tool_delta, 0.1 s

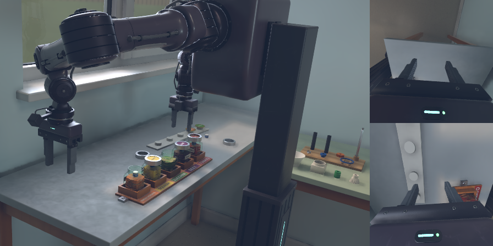R 34 514 1629, 0 100 0, 87 0 -50, 62. L -287 453 1007, 0 100 0, -87 0 50, 68. Base. Camera 1421, 3 29 96, 100 -9 0

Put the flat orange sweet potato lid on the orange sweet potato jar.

R559485511500500500500 L500500501500500500500 B500500500
